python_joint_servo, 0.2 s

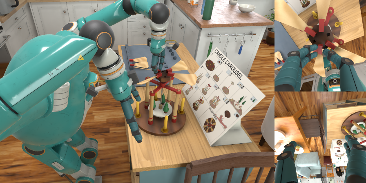R joints 96 127 -39 124 121 -92 -57, 334 -387 339, 34 0 -94, 0 100 0, 126, tips 0 -75 146, 12 74 147, -12 74 147. L joints 133 36 -77 85 -67 98 -37, 450 -30 273, 4 6 -100, -44 -90 -7, 14, tips 0 16 145, 12 -15 146, -12 -15 147. Torso joints 429. Base. Camera 304 -802 728, 7 80 -60, 100 -8 1
right.servo_j([1.682, 2.218, -0.689, 2.171, 2.116, -1.612, -0.995])
right.gripper.move(0.126)
right.move_thumb(0.000, -0.075, 0.146)
right.move_index(0.012, 0.074, 0.147)
right.move_middle(-0.012, 0.074, 0.147)
left.servo_j([2.325, 0.629, -1.351, 1.477, -1.177, 1.715, -0.653])
left.gripper.move(0.014)
left.move_thumb(0.000, 0.016, 0.145)
left.move_index(0.012, -0.015, 0.146)
left.move_middle(-0.012, -0.015, 0.147)
torso.move(0.429)
base.move(0.000, 0.000, 0.000)

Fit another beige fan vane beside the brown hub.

right.servo_j([1.682, 2.218, -0.688, 2.172, 2.116, -1.612, -0.994])
left.servo_j([2.347, 0.645, -1.349, 1.471, -1.159, 1.739, -0.604])
left.gripper.move(0.016)
left.move_thumb(0.000, 0.018, 0.145)
left.move_index(0.012, -0.017, 0.146)
left.move_middle(-0.012, -0.017, 0.147)
